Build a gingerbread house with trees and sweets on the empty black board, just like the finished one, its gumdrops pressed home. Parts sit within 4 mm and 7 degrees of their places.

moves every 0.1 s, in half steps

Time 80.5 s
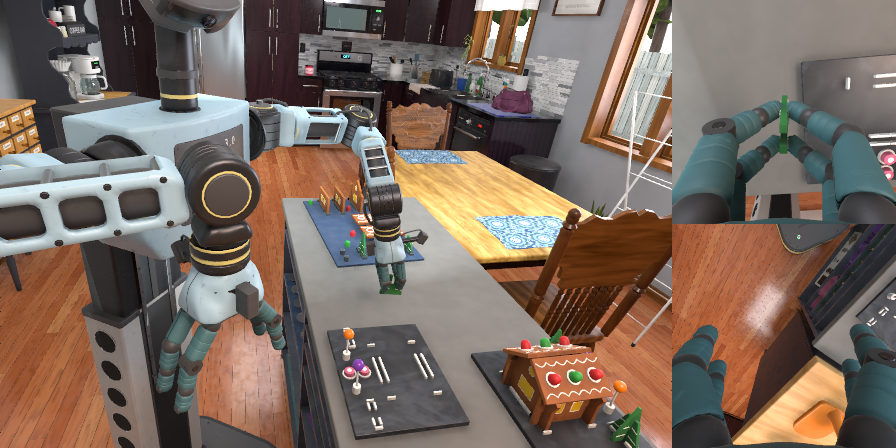C526 R475587340500600500567500574112t519434631i519566631m481566631r481434631e404537311 L545631450520598503506501400000t519508630i519492631m481492630r481508630e521555521

L481492418499550502500
L482492416499550502500
L480490415499552502500
L480490415499552502500
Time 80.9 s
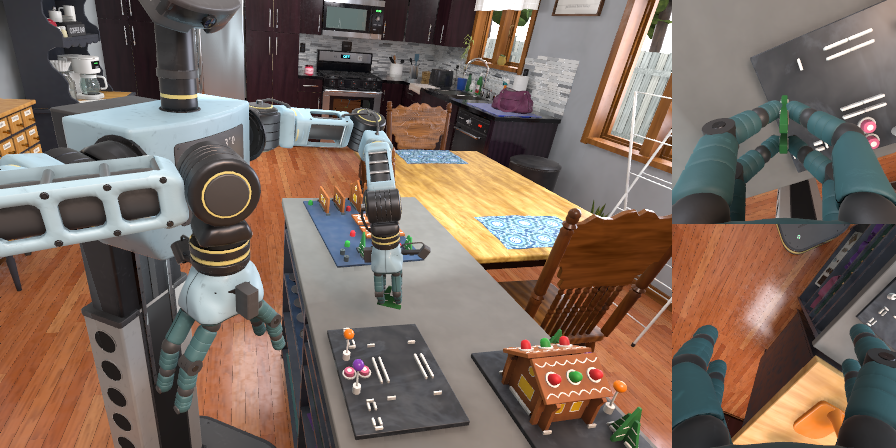C526 R475587340500600500567500574112t519434631i519566631m481566631r481434631e404537311 L542630436519598497477502403000t519508630i519492631m481492630r481508630e526556511

L480490415499552502500
L482492416499552502500
L481492418499550502500
L481492418499550502500e513496429
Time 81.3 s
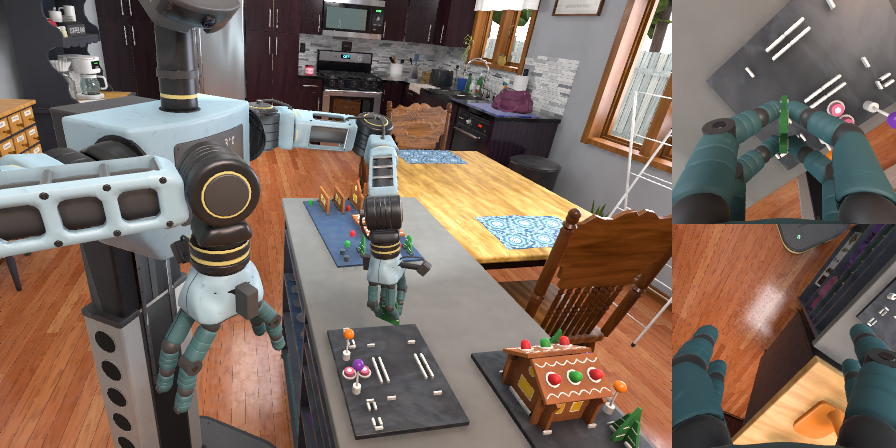C526 R475587340500600500567500574112t519434631i519566631m481566631r481434631e404537311 L539629422516598493450502414000t519508630i519492631m481492630r481508630e529556500

L480490415497550501500
L480490415498552499500
L482490416500552500500
L481492418499552502500
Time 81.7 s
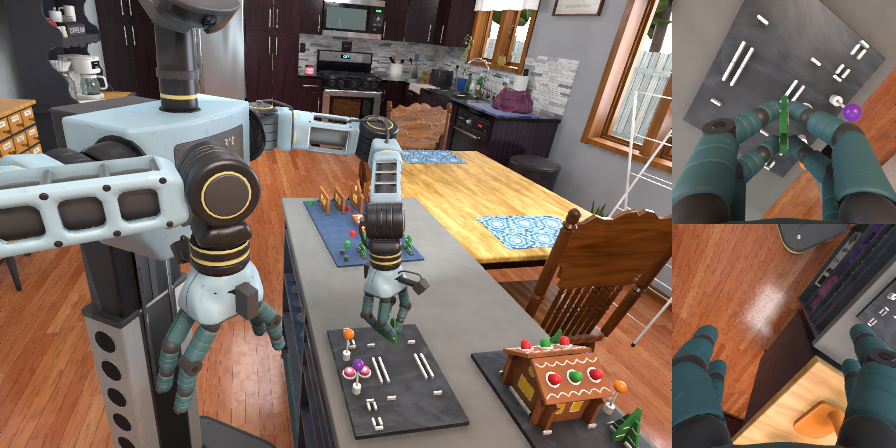C526 R475587340500600500567500574112t519434631i519566631m481566631r481434631e404537311 L536628408513599489427501432000t519508630i519492631m481492630r481508630e531555488

L482492416499550502500
L481492418499550502500
L480492415499550502500
L481498418497550501500
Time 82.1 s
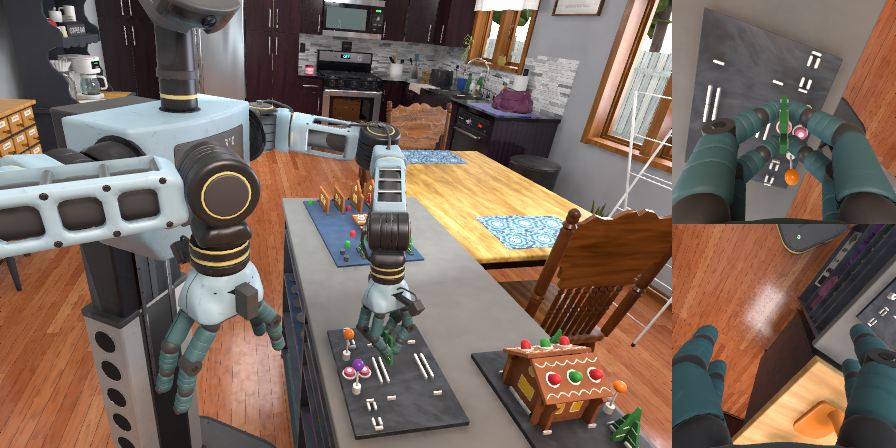C526 R475587340500600500567500574112t519434631i519566631m481566631r481434631e404537311 L534627393507599486411501455000t519508630i519492631m481492630r481508630e530556476

L481528422497548501500
L486560433498542499500
L489584454498530499500
L493590475498518499500
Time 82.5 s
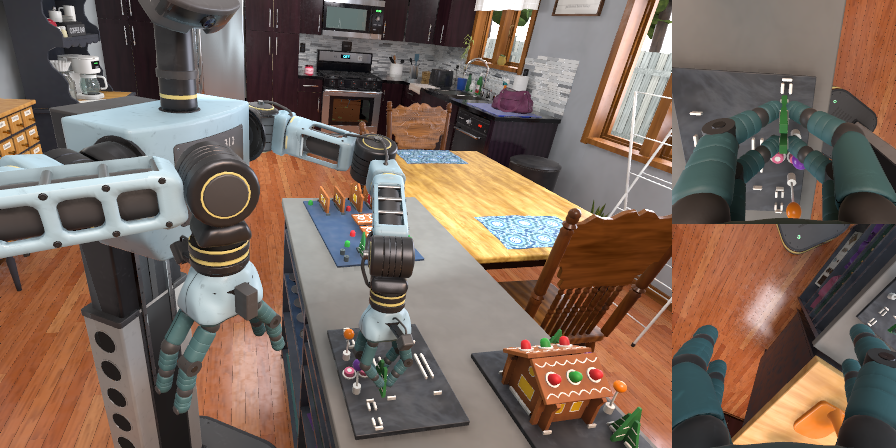C526 R475587339500600500567500574112t519434631i519566631m481566631r481434631e404537311 L531634381503599485402500478000t519508630i519492631m481492630r481508630e526562464

L496576494
L497556501
L500532504
hold
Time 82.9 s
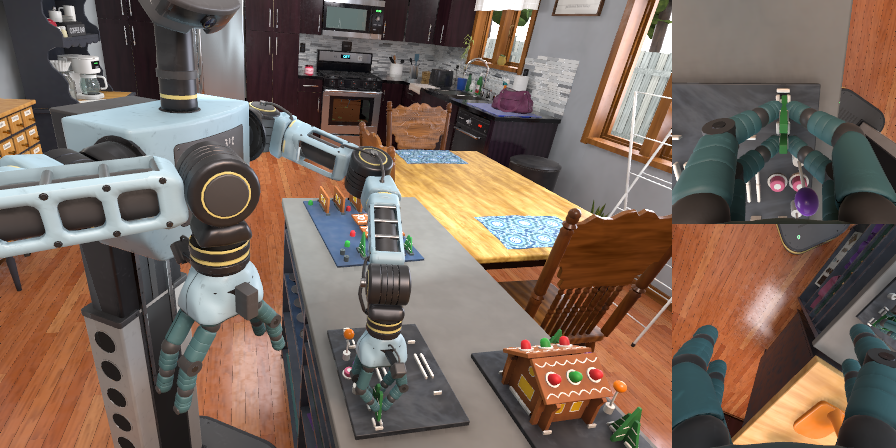C526 R475587340500600500567500574112t519434631i519566631m481566631r481434631e404537311 L531645380502599484402499482000t519508630i519492631m481492630r481508630e524567462

L498504504
hold
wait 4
L500498504
hold
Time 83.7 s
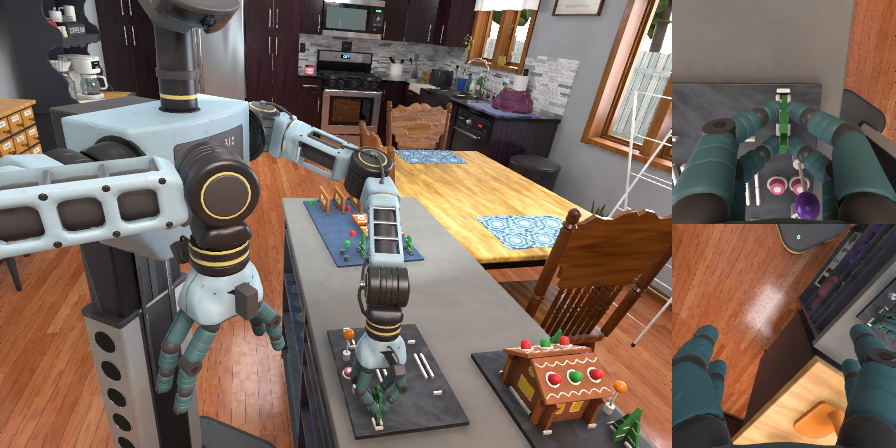C526 R475587339500600500567500574112t519434631i519566631m481566631r481434631e404537311 L531645380503599484402500482000t519508630i519492631m481492630r481508630e525567462

hold
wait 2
L498498504499502497500
L498500504498502495500
L498504504
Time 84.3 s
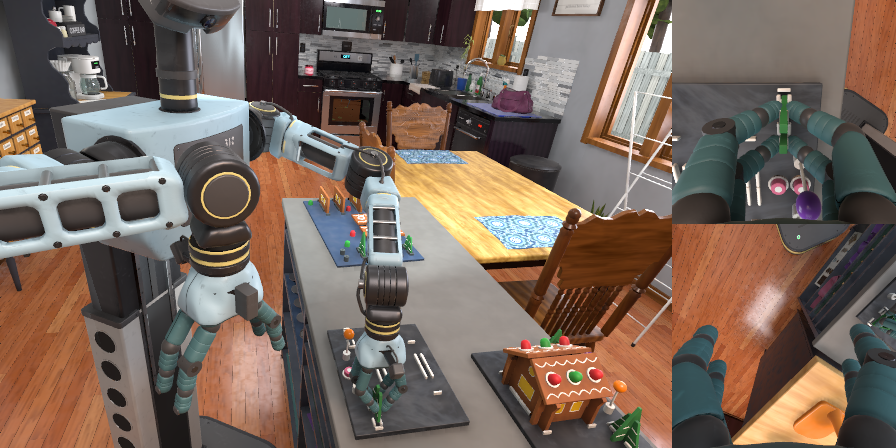C526 R475587339500600500567500574112t519434631i519566631m481566631r481434631e404537311 L531645380504599483402501483000t519508630i519492631m481492630r481508630e525567462

L500508504
L498510504
L499508502
hold
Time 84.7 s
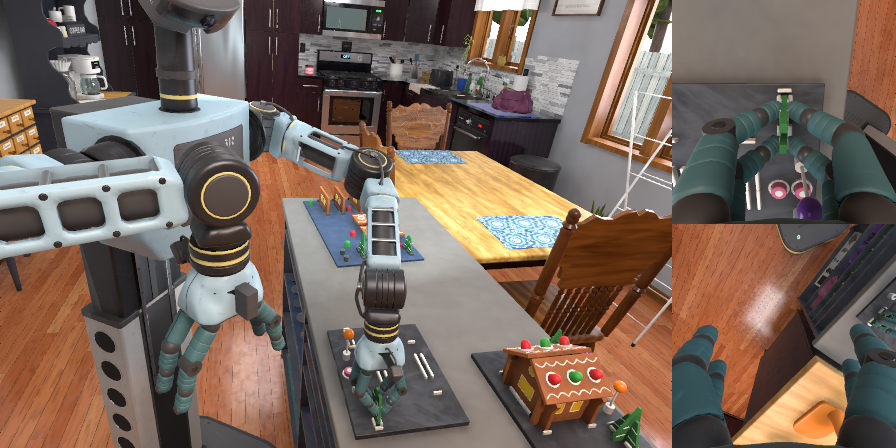C526 R475587340500600500567500574112t519434631i519566631m481566631r481434631e404537311 L531647380505598483402502483000t519508630i519492631m481492630r481508630e525568462

L500502500
hold
L500502500498500499500
L498502504492500499500
L498504506488500497500
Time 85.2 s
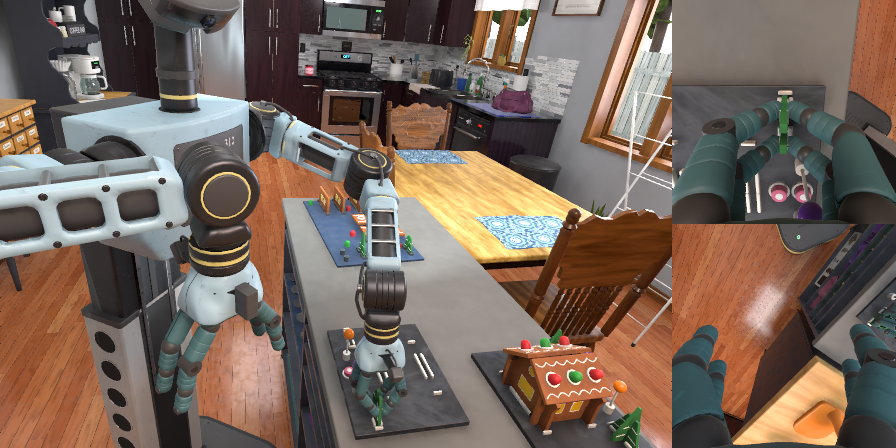C526 R475587339500600500567500574112t519434631i519566631m481566631r481434631e404537311 L531648380505598482402502483000t519508630i519492631m481492630r481508630e524568462

L499504508484500497500
L497504507486500498500
L498508506
L498510506
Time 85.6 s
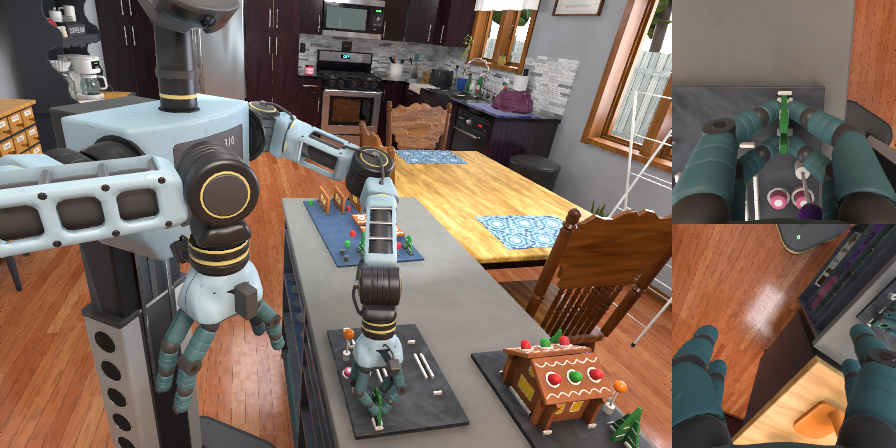C526 R475587340500600500567500574112t519434631i519566631m481566631r481434631e404537311 L531648381506597475402502482000t519508630i519492631m481492630r481508630e526569467

L499500502500500500500
hold
hold
hold
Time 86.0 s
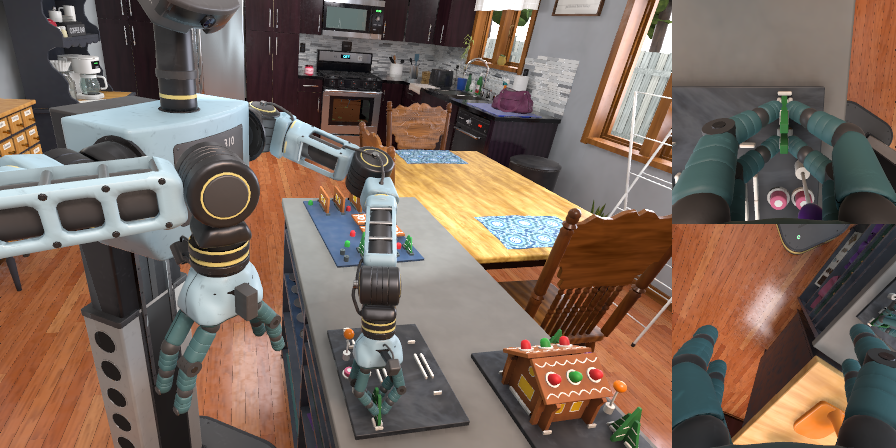C526 R475587339500600500567500574112t519434631i519566631m481566631r481434631e404537311 L531648381506597475402502482000t519508630i519492631m481492630r481508630e526569467

hold
hold
L498498504
L498492504
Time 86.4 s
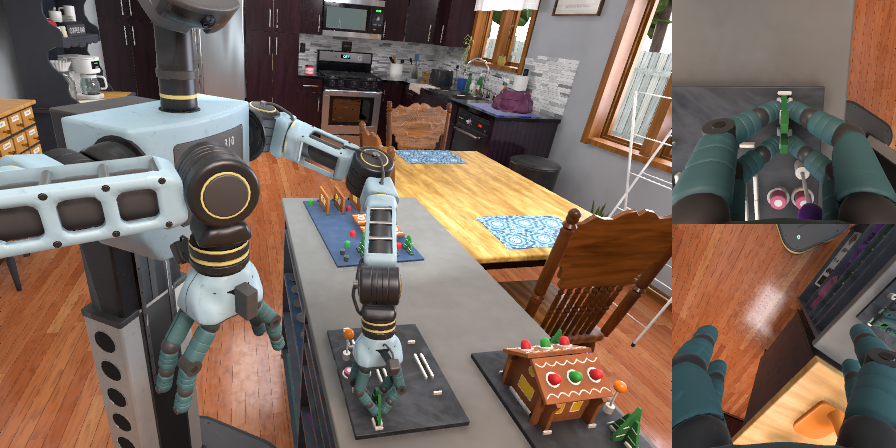C526 R475587340500600500567500574112t519434631i519566631m481566631r481434631e404537311 L531648381506597475402502483000t519508630i519492631m481492630r481508630e526569467

L500486504
L499486502498500499500
L499490502
hold
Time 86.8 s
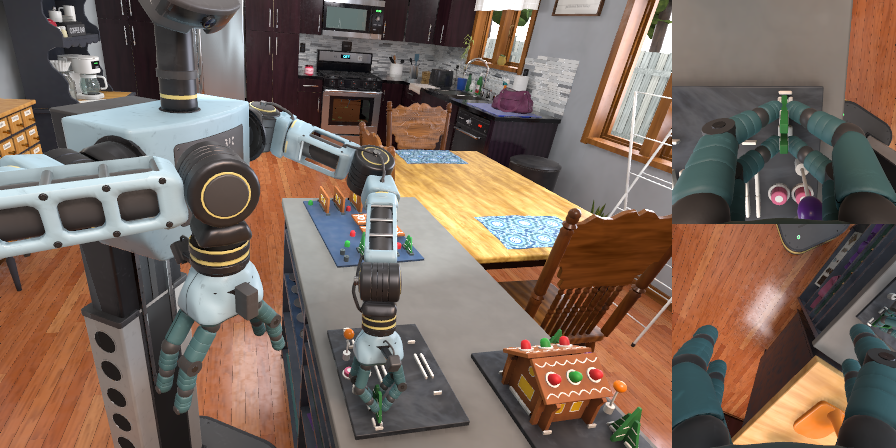C526 R475587340500600500567500574112t519434631i519566631m481566631r481434631e404537311 L531646381507596474402502482000t519508630i519492631m481492630r481508630e526568467

hold
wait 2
L499498502506500502500
L499498502511500505500
L499498502515500505500
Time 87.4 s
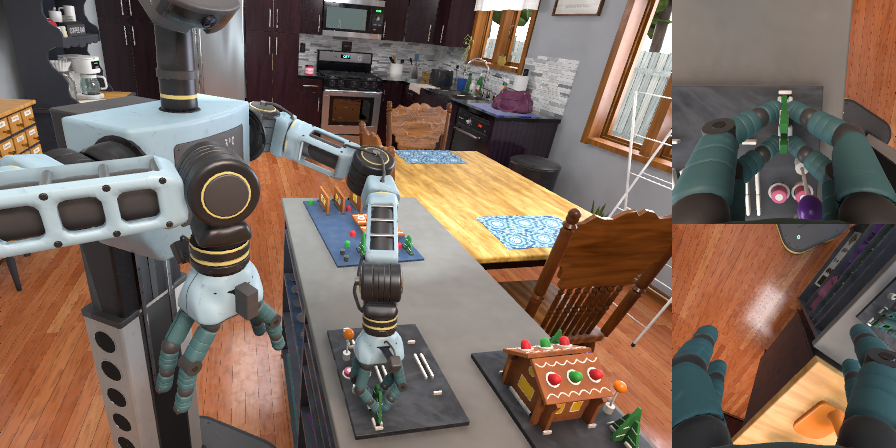C526 R475587340500600500567500574112t519434631i519566631m481566631r481434631e404537311 L531646381506597477402501483000t519508630i519492631m481492630r481508630e526568466

L497500501515500505500
L497502501
L499504502
L498506504
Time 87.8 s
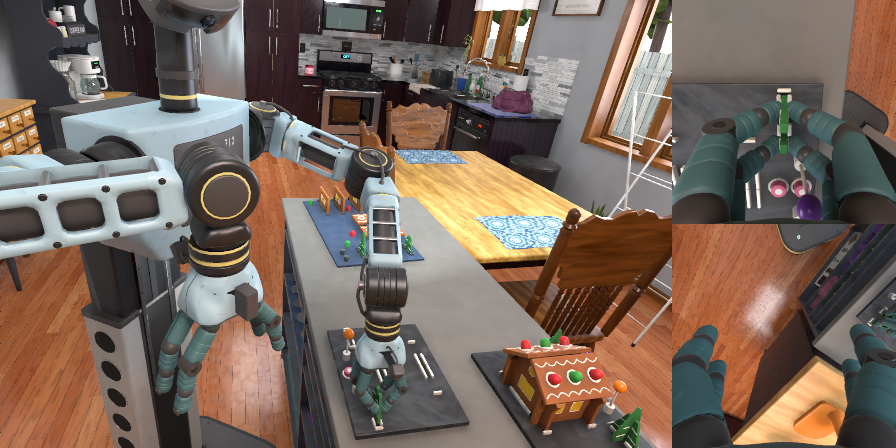C526 R475587339500600500567500574112t519434631i519566631m481566631r481434631e404537311 L531646380503599483402501483000t519508630i519492631m481492630r481508630e525568463

L498508504
L499506502
hold
L498502499
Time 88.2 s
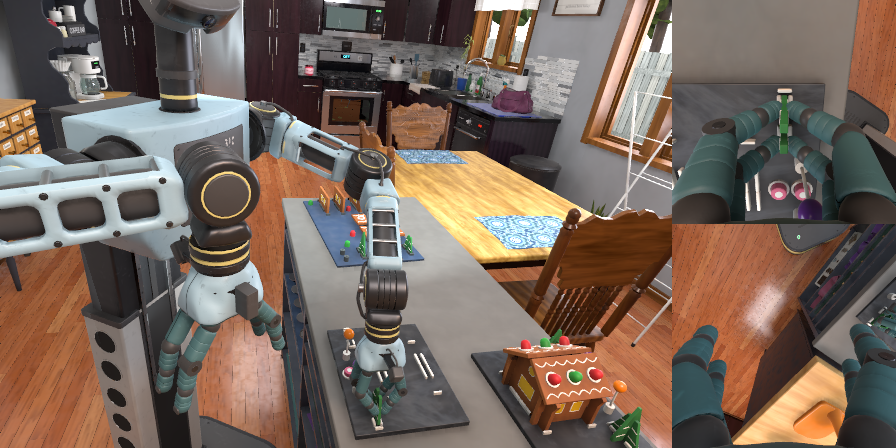C526 R475587340500600500567500574112t519434631i519566631m481566631r481434631e404537311 L531647380504599483402501483000t519508630i519492631m481492630r481508630e524568462

L498500499
L499502502494500499500
L498502504490500498500
L499504508486500498500
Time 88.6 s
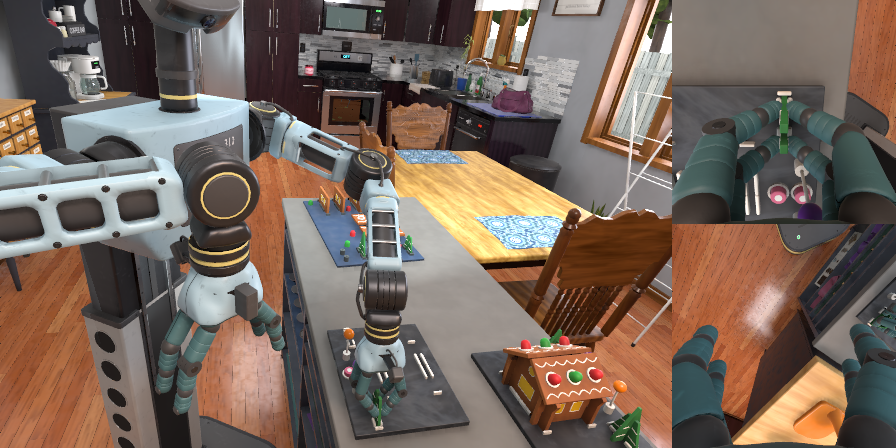C526 R475587339500600500567500574112t519434631i519566631m481566631r481434631e404537311 L531648380504598481402501483000t519508630i519492631m481492630r481508630e525569463

L499504508486500498500
L497506507487500499500
L498506506
L498508504
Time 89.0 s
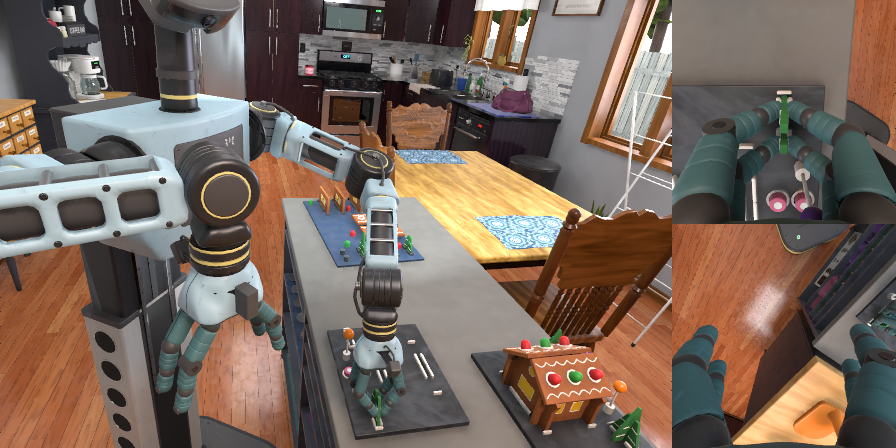C526 R475587340500600500567500574112t519434631i519566631m481566631r481434631e404537311 L531649381505597474402500483000t519508630i519492631m481492630r481508630e526569467

L498508504i500519490m500516492
hold
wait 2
Lt500494498i500510496m500508497r500491496
L498502504t500500501i500499500m500499500r500500501
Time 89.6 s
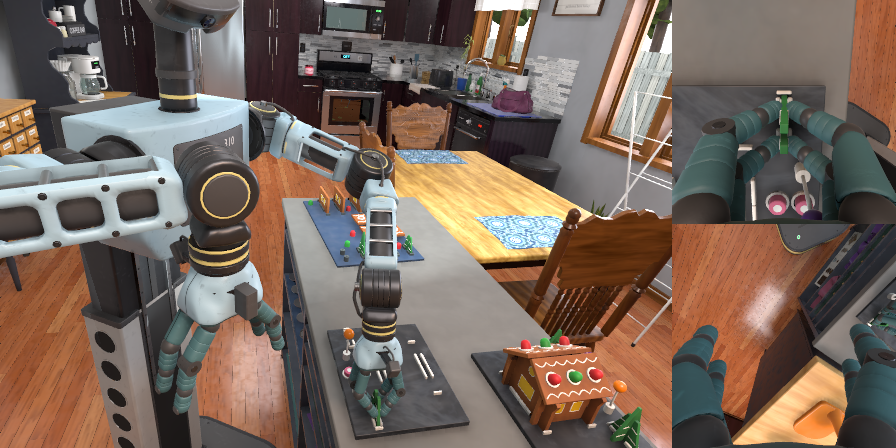C526 R475587340500600500567500574112t519434631i519566631m481566631r481434631e404537311 L531649381505596474402500482001t519509631i519492631m481491631r481509630e526570467

Lt500502500i500498500m500498500r500502500
Lt500504500i500496500m500496500r500504500
Lt500506500i500494500m500495500r500506500
Lt500506500m500495500r500506500
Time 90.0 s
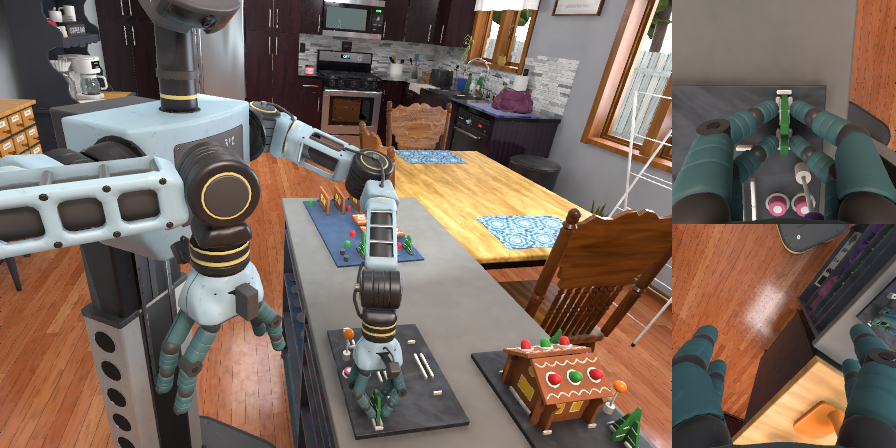C526 R475587339500600500567500574112t519434631i519566631m481566631r481434631e404537311 L531650381505596474402500482011t519514631i519487631m481487631r481513631e526570467

L499498502t500503500r500504500
hold
hold
L499476502
L498452504
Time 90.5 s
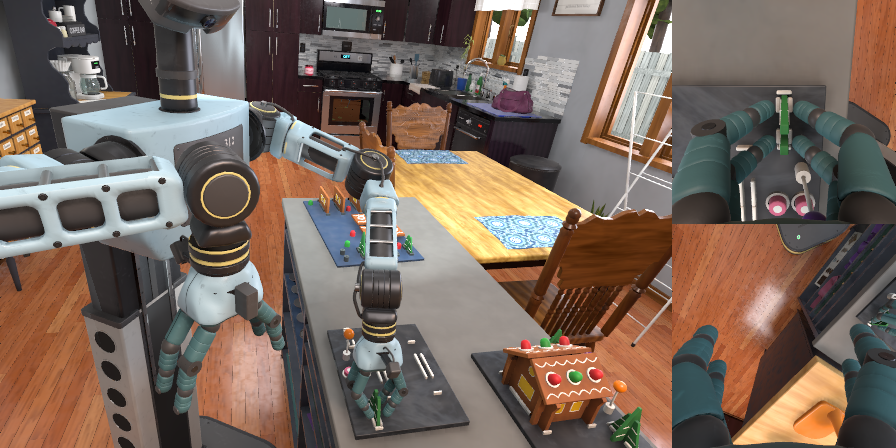C526 R475587340500600500567500574112t519434631i519566631m481566631r481434631e404537311 L531649381505596474402500483016t519516631i519484631m481484631r481516631e526570467

L498428504
L498416506t500501500m500499500
L503402514500494500500
L507396525502486501500
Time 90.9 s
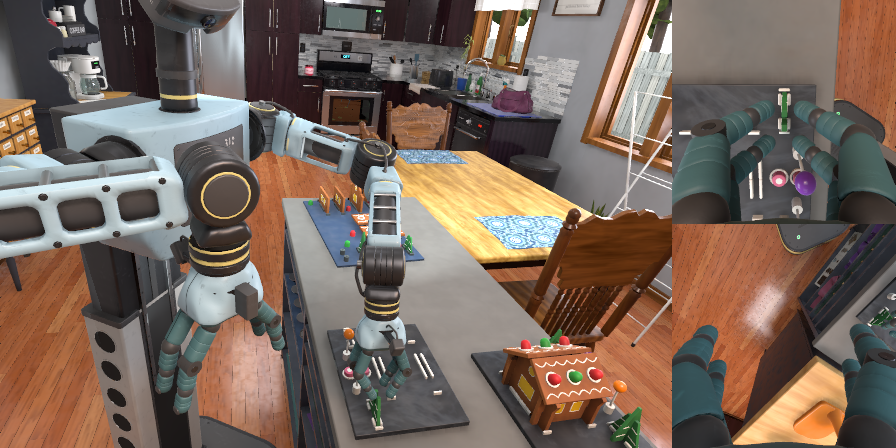C526 R475587340500600500567500574112t519434631i519566631m481566631r481434631e404537311 L531636381505596474402500482016t519516631i519484631m481484631r481516631e528563470

L512422547502474501500
L516456568502462501500
L519486582500454500500
L523500588500450500500
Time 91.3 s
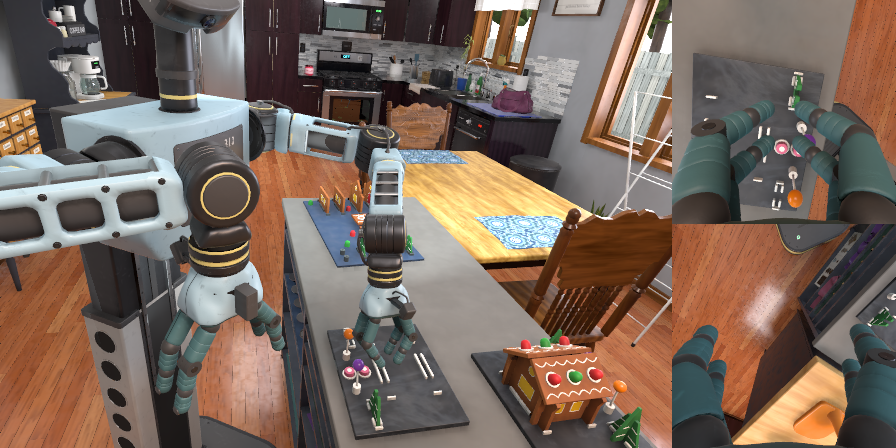C526 R475587339500600500567500574112t519434631i519566631m481566631r481434631e404537311 L534627390510596475407501464017t519517631i519484631m481483631r481516631e530558479

L522506590500448500500
L522506590502448501500
L520506589502450501500
L523506588502450501500
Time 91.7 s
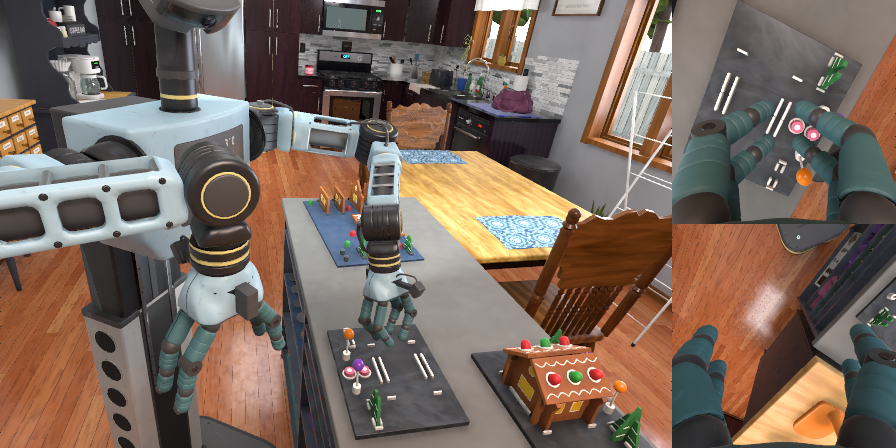C526 R475587340500600500567500574112t519434631i519566631m481566631r481434631e404537311 L538628405517596479421500439017t519517631i519484631m481483631r481516631e530557491

L523506588502450501500e493494562
L523506588501448503500e490494563
L523506588500448500500e487494564
L523506588500448500500
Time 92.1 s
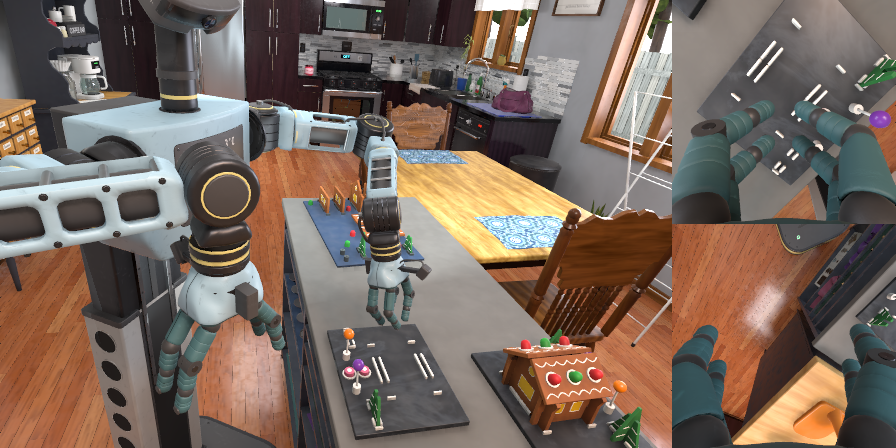C526 R475587340500600500567500574112t519434631i519566631m481566631r481434631e404538311 L542629419521596484441500419017t519517631i519484631m481483631r481516631e529556502

L523506588500450500500
L523506588502450501500
L523506588502450501500
L523506588502448501500
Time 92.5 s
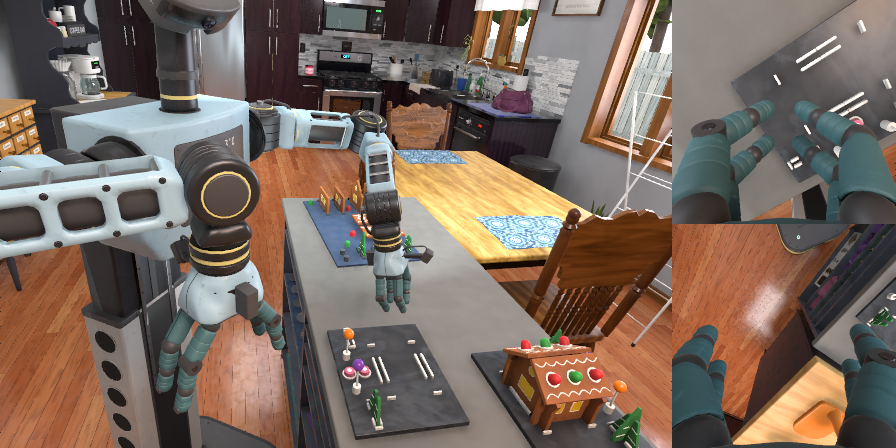C526 R475587340500600500567500574112t519434631i519566631m481566631r481434631e404538311 L546630434525597491467500406017t519517631i519484631m481483631r481516631e525557512

L521506588502448501500
L521506588502448501500
L522506586500450500500
L523506587501450498500
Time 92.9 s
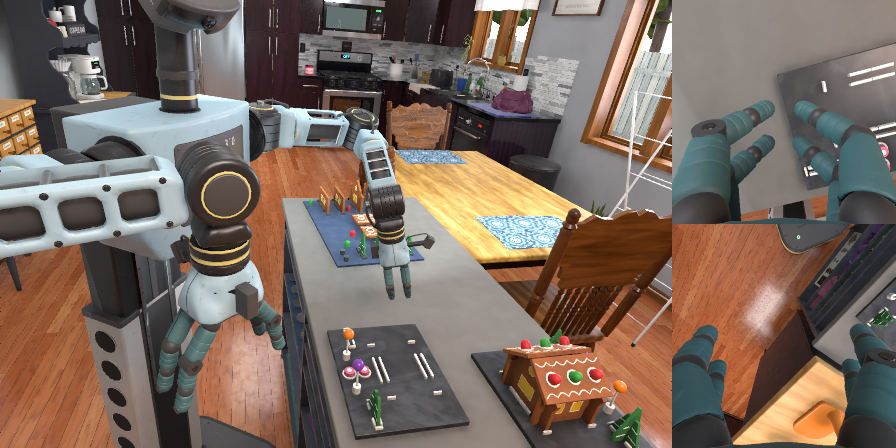C526 R475587340500600500567500574112t519434631i519566631m481566631r481434631e404538311 L549631448526597498496500400017t519517631i519484631m481483631r481516631e521557521

L523506588501450498500
L523504588502448501500e472496540
L522504586502448501500e472494538
L522506586502448501500e474492535
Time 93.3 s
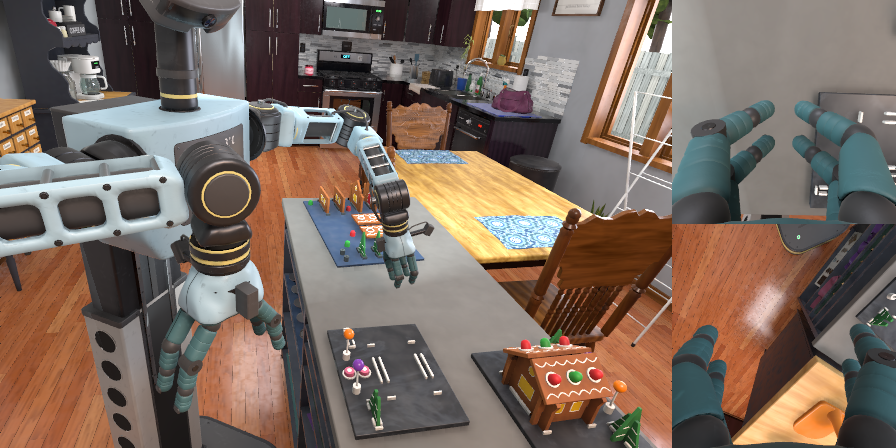C526 R475587340500600500567500574112t519434631i519566631m481566631r481434631e404537311 L553632462525597506525500403017t519517631i519484631m481483631r481516631e516557528

L523506587500450500500
L523506587500450500500
L523504587501450498500
L523506588503448499500
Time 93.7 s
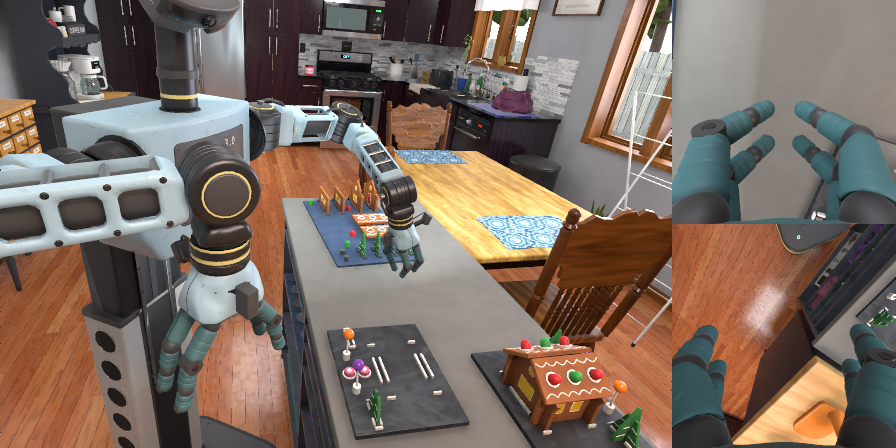C526 R475587340500600500567500574112t519434631i519566631m481566631r481434631e404537311 L557633476522597513551500414017t519517631i519484631m481483631r481516631e511556534

L523504588502448501500
L523504587500450500500
L523504587500450500500
L523506588501450498500
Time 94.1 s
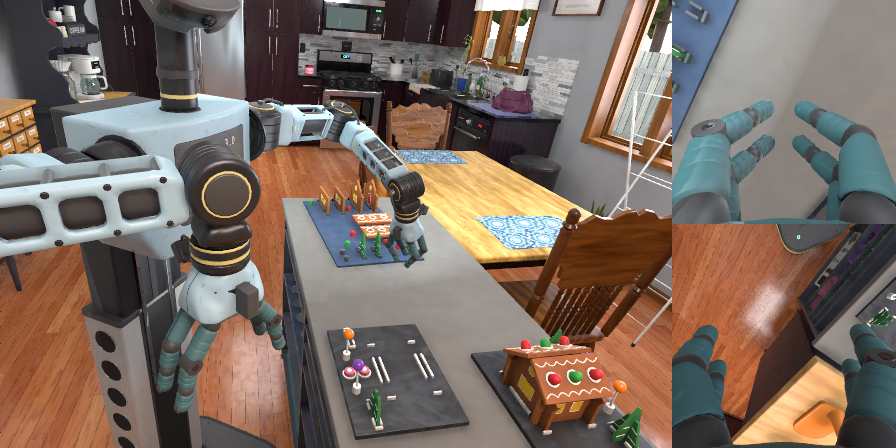C526 R475587340500600500567500574112t519434631i519566631m481566631r481434631e404537311 L561634491517597518574500432017t519517631i519484631m481483631r481516631e507556538

L523506588502450501500
L523504588503450499500
L523504587500448500500
L522504586501448498500
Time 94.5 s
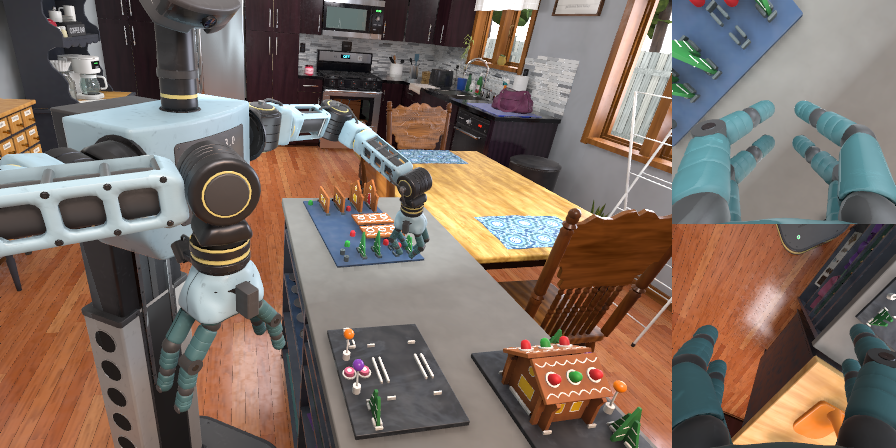C526 R475587340500600500567500574112t519434631i519566631m481566631r481434631e404537311 L565635505511597523590500456017t519517631i519484631m481483631r481516631e505556540

L522506586500448500500
L523504587503450499500
L523504587501450498500
L523504587501450498500
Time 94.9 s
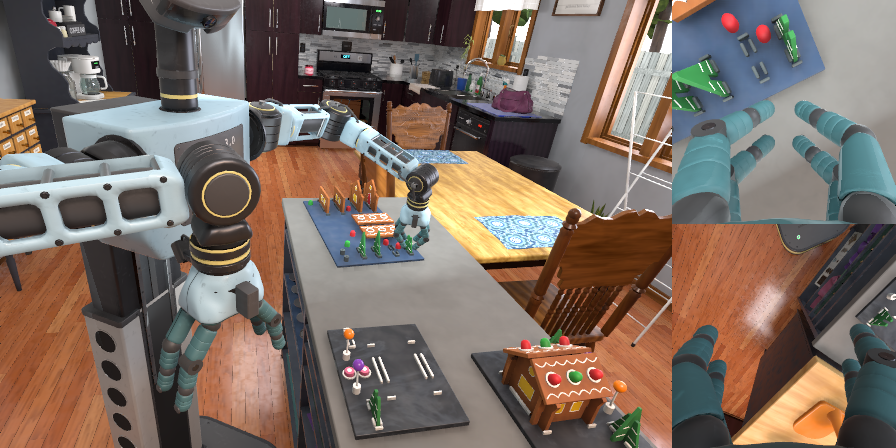C526 R475587340500600500567500574112t519434631i519566631m481566631r481434631e404537311 L569636520504597525599500484017t519517631i519484631m481483631r481516631e504557540

L523504587500450500500
L522504586502450501500
L519504576503456499500e517500486
L516502564503462499500
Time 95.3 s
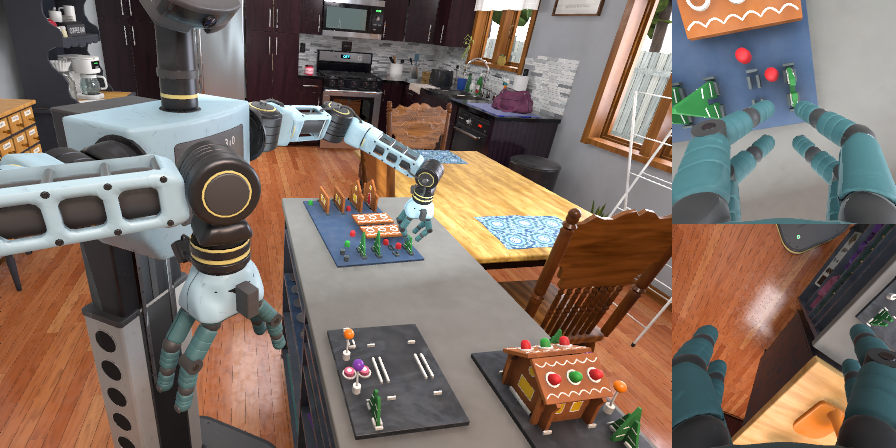C526 R475587340500600500567500574112t519434631i519566631m481566631r481434631e404537311 L573637534496597525599501512017t519517631i519484631m481483631r481516631e506557539

L512500547501472498500
L507500534501480498500
L503500519
hold
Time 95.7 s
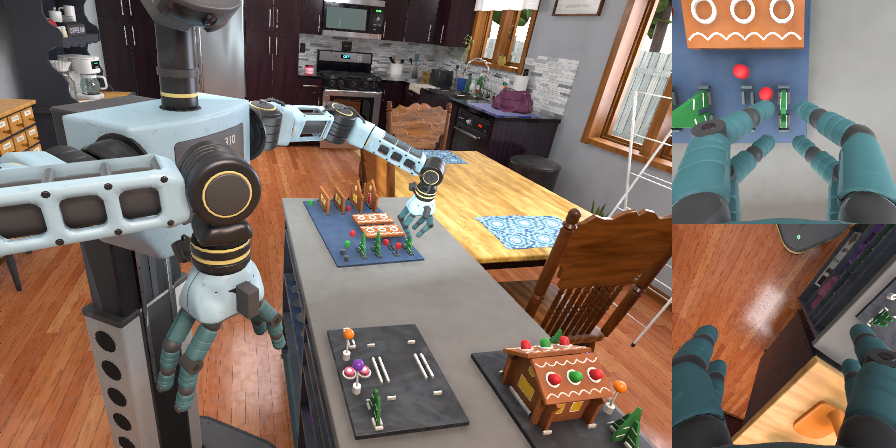C526 R475587340500600500567500574112t519434631i519566631m481566631r481434631e404537311 L575638540493597525597500526017t519517631i519484631m481483631r481516631e507557537

hold
hold
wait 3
L497498497
hold
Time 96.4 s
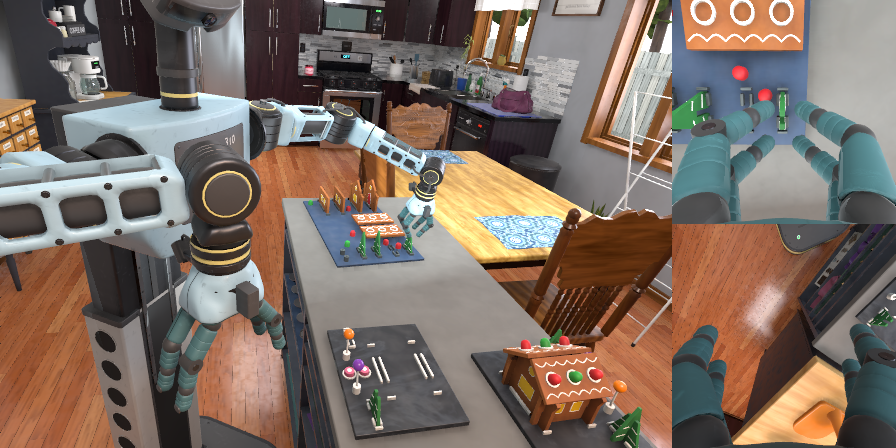C526 R475587340500600500567500574112t519434631i519566631m481566631r481434631e404537311 L575638540493597525597500526017t519517631i519484631m481483631r481516631e508557537

hold
hold
hold
L496516500
L495536502
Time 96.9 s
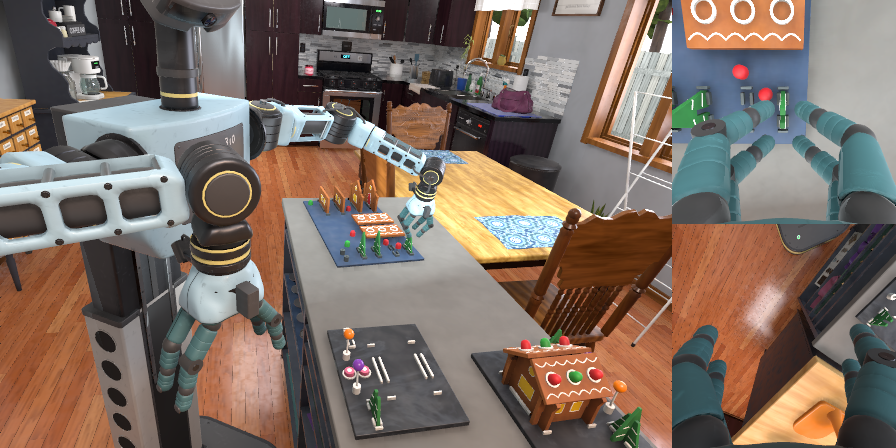C526 R475587340500600500567500574112t519434631i519566631m481566631r481434631e404537311 L575638540493597525597500526017t519517631i519484631m481483631r481516631e508558537

L495552502
L497556503
L497550501
L497538501
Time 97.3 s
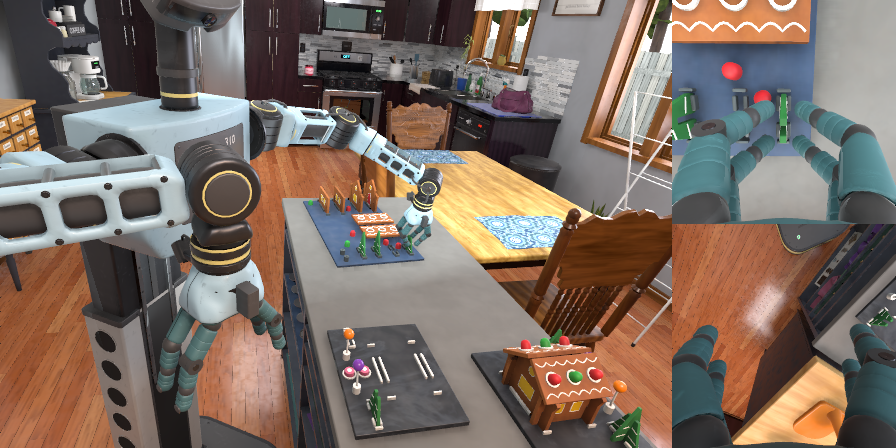C526 R475587340500600500567500574112t519434631i519566631m481566631r481434631e404537311 L575647541493597525597501526017t519517631i519484631m481483631r481516631e510560535

L496522498
L496510498
hold
Lt500495500i500505500m500504500r500496500
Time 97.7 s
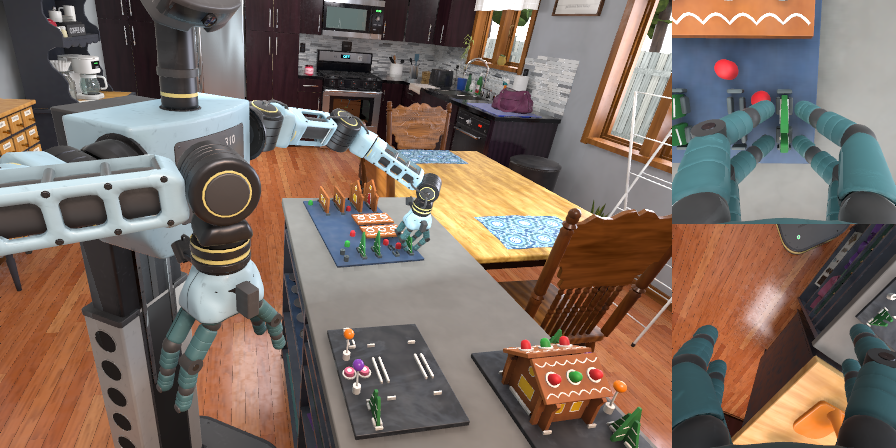C526 R475587340500600500567500574112t519434631i519566631m481566631r481434631e404537311 L574650541493597525597500526017t519517631i519484631m481483631r481516631e510562534

hold
Lt500495500i500505500m500504500r500496500
Lt500495500i500505500m500504500r500496500
Lt500495500i500505500m500504500r500496500
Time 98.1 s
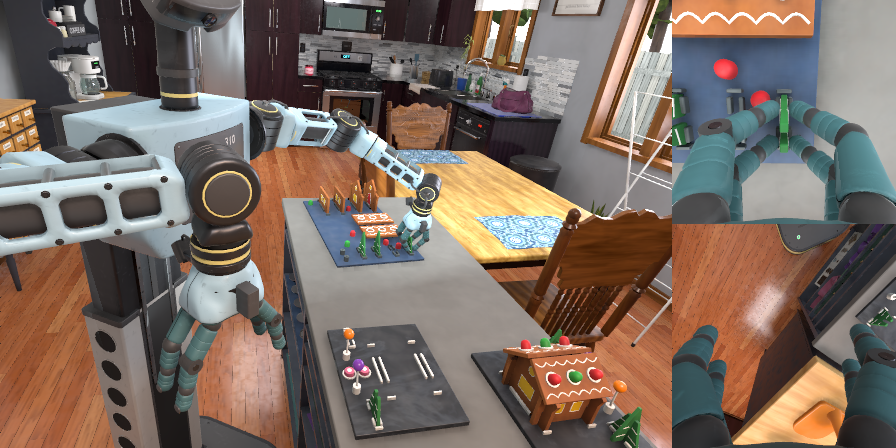C526 R475587340500600500567500574112t519434631i519566631m481566631r481434631e404537311 L575650540493597525597500526005t519511631i519489631m481488631r481512631e510562534

Lt500495500i500505500m500504500r500496500
Lt500500499i500500499m500504500r500496500
Lt500497499i500505498m500503499r500497499
Lt500492496i500513494m500510495r500491495
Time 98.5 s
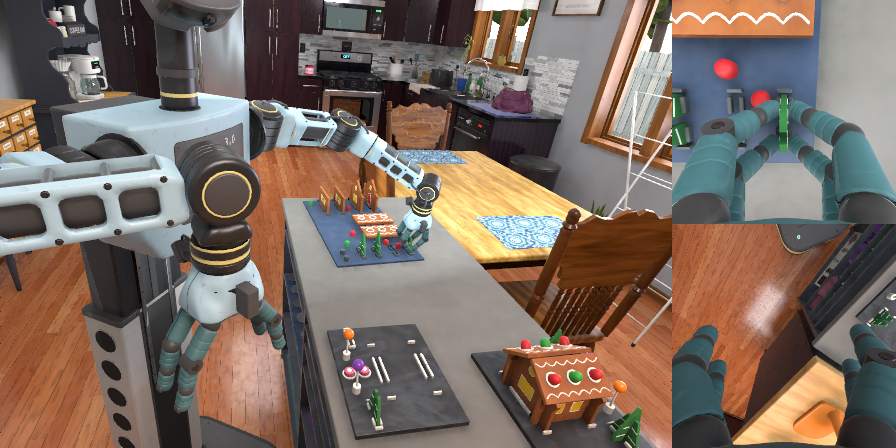C526 R475587340500600500567500574112t519434631i519566631m481566631r481434631e404537311 L575650540493597525597500526004t519510631i519490632m481490631r481510631e510562534

Lt500487495i500519491m500516492r500484492
Lt500487493i500521489m500518490r500482490
Lt500487494m500517491r500483491
hold
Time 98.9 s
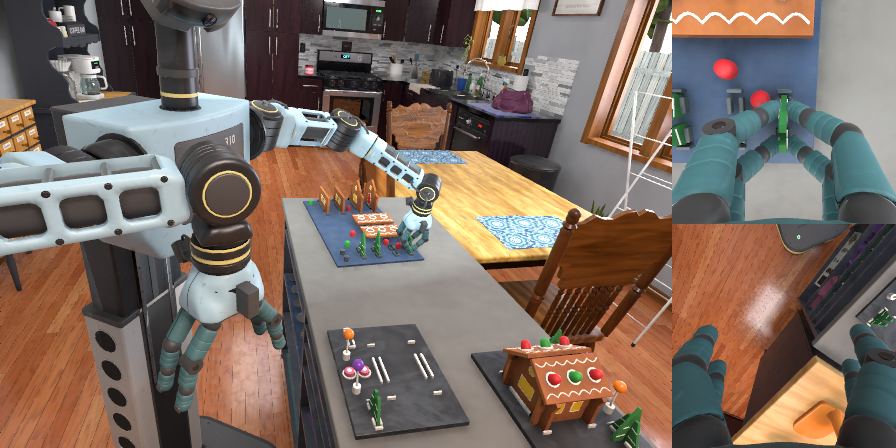C526 R475587340500600500567500574112t519434631i519566631m481566631r481434631e404537311 L575650540493597525597500526000t519508631i519491631m481492630r481508630e510562534

hold
L498486499
L498470499
L496446498500502500500
L492430492502506501500
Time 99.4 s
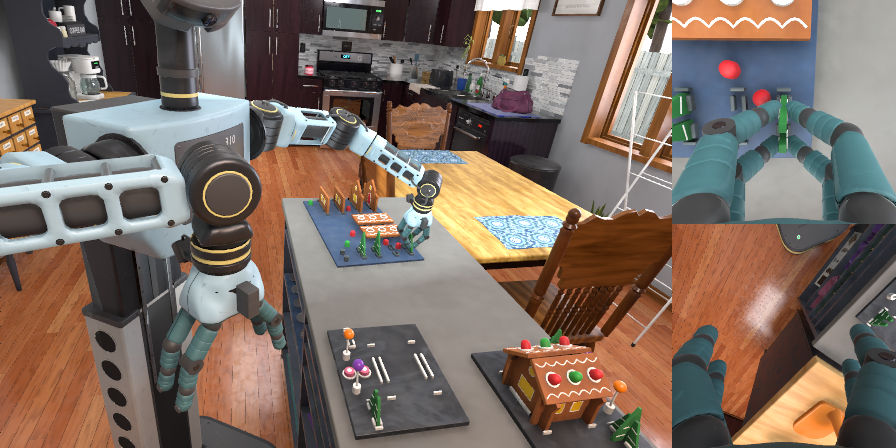C526 R475587340500600500567500574112t519434631i519566631m481566631r481434631e404537311 L575646540493597525597500526000t519508631i519491631m481492630r481508630e509560535

L486442477502518501500
L478464460502532501500
L472486449500542500500
L468496443500548500500
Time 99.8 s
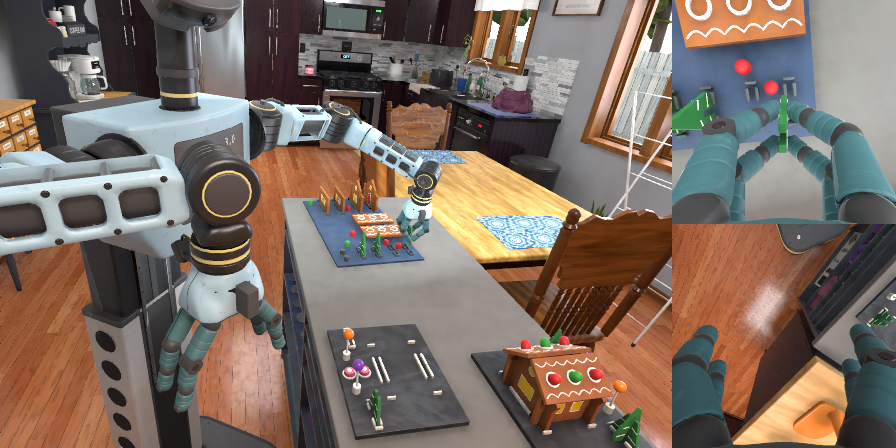C526 R475587340500600500567500574112t519434631i519566631m481566631r481434631e404537311 L572639535497596527599500511000t519508631i519491631m481492630r481508630e505557540

L468498443500550500500
L468500443500550500500
L468500443501548498500
L466500442500548500500
